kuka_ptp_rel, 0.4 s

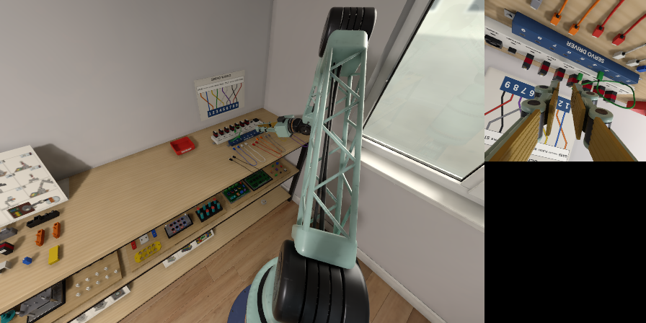R joints 53 55 103 103 59 11, 793 -549 121, 89 21 -41, -31 93 -19, 20. Torso joints 166. Base. Camera 46 160 752, 59 -44 -68, -60 -80 0

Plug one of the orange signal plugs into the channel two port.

PTP_REL {A1 -0.76, A2 4.31, A3 4.56, A4 16.53, A5 4.27, A6 -0.69}
